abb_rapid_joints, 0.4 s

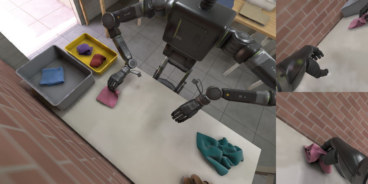R joints 50 53 -107 109 -49 -72 123, 462 -226 48, 71 1 -70, 70 1 71, 5, tips 9 42 122, 21 61 125, 3 63 126, -13 58 122, -27 57 109. L joints 96 72 -125 138 13 -44 80, 376 202 153, 22 -10 -97, -90 37 -24, 49, tips 15 -15 124, 21 -79 125, 4 -80 126, -13 -79 121, -27 -82 109. Torso joints 350. Base. Camera 719 106 892, -38 -20 -90, -60 80 7
T_ROB_R: MoveAbsJ [50.4,53.3,-107.1,108.7,-49.0,-71.9,123.4], vmax, fine, tool0;
T_ROB_R: g_MoveTo 4.8;
T_ROB_R: Set_thumb [9.0,42.3,121.6];
T_ROB_R: Set_index [21.5,61.0,125.4];
T_ROB_R: Set_middle [3.3,63.2,126.3];
T_ROB_R: Set_ring [-12.9,57.6,121.9];
T_ROB_R: Set_little [-27.3,57.2,109.5];
T_ROB_L: MoveAbsJ [96.0,72.0,-125.0,138.1,12.9,-44.1,80.1], vmax, fine, tool0;
T_ROB_L: g_MoveTo 49.5;
T_ROB_L: Set_thumb [14.7,-14.9,124.4];
T_ROB_L: Set_index [21.3,-79.2,125.3];
T_ROB_L: Set_middle [4.2,-79.5,125.6];
T_ROB_L: Set_ring [-12.8,-79.5,121.5];
T_ROB_L: Set_little [-27.4,-81.8,109.4];
Set_torso [349.9];
Set_base [0.0,0.0,0.0];

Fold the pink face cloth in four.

T_ROB_R: MoveAbsJ [47.0,52.3,-107.7,106.9,-54.4,-75.7,125.8], vmax, fine, tool0;
T_ROB_R: g_MoveTo 0.0;
T_ROB_R: Set_thumb [19.4,69.1,107.8];
T_ROB_R: Set_index [20.0,42.4,117.6];
T_ROB_R: Set_middle [4.1,50.4,120.4];
T_ROB_R: Set_ring [-12.2,52.1,119.6];
T_ROB_R: Set_little [-27.3,56.3,109.5];
T_ROB_L: g_MoveTo 49.8;
T_ROB_L: Set_thumb [14.8,-15.0,124.4];
T_ROB_L: Set_index [21.3,-78.6,125.3];
T_ROB_L: Set_middle [4.2,-79.7,125.6];
T_ROB_L: Set_ring [-12.7,-78.9,121.5];
T_ROB_L: Set_little [-27.5,-81.1,109.4];
Set_base [0.0,-0.2,0.0];
